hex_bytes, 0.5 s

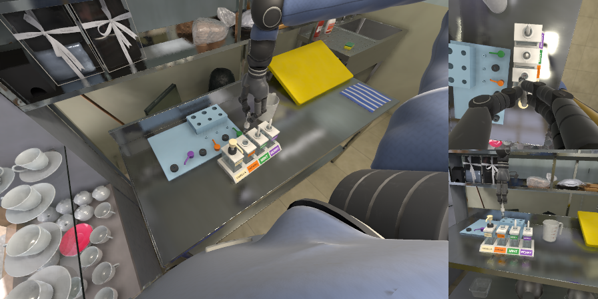R 104 485 538, -1 100 1, 62 1 -79, 0, tips 0 -12 176, 15 5 176, -15 14 179. Head -24 53. Camera 802, 0 80 59, 100 0 0

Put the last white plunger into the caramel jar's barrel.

80E83D939800800801FFF800800800800800800800800800800800
